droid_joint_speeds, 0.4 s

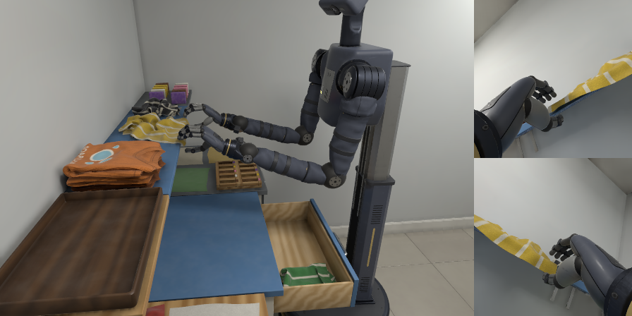R joints 11 -5 -11 97 -50 -1 47, 661 -84 1147, 93 17 -32, 31 5 95, 42, tips 15 19 125, 21 75 125, 4 76 125, -13 76 121, -28 78 109. L joints 7 -4 -3 103 5 -2 -9, 644 169 1147, 95 -3 -32, -32 1 -95, 42, tips 15 -18 124, 21 -75 125, 4 -76 125, -13 -76 122, -28 -78 109. Torso joints 845. Base. Camera 468 1232 1556, 0 -91 -41, -100 1 -2

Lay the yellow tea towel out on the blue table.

[0.07, -0.10, 0.11, -0.16, -0.03, 0.16, -0.06, 0.52, 0.000, -0.003, 0.000, 0.000, 0.004, 0.000, 0.000, 0.003, 0.000, 0.000, 0.004, 0.000, 0.000, 0.004, 0.000, 0.07, -0.01, 0.00, -0.09, 0.00, 0.03, 0.00, 0.51, 0.000, 0.003, 0.000, 0.000, -0.004, 0.000, 0.000, -0.004, 0.000, 0.000, -0.004, 0.000, 0.000, -0.004, 0.000, 0.000, 0.000, 0.000, 0.000]
